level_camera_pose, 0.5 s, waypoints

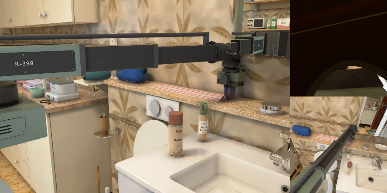R 342 258 1088, -1 100 2, 64 2 -77, 3. Base. Camera 1287, 0 23 97, 100 1 0
R585565522499600502564502423003 B500500500

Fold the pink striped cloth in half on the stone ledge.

R586563522499600502564502423003
